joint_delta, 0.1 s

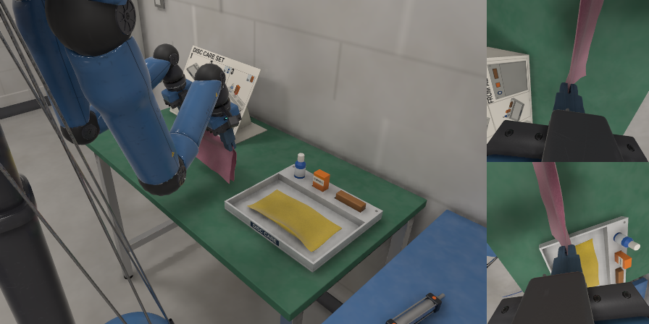R joints -40 15 99 -9 -102 -57, 466 67 179, 25 2 -97, 97 7 25, 3. L joints 13 -2 120 2 -104 -98, 449 295 179, 25 2 -97, -97 -7 -25, 3. Torso joints 780. Base. Camera -71 -812 766, 47 71 -53, 83 -56 -1

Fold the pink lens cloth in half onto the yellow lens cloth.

R570490515515503429502 L413521476477508584503 B500500500
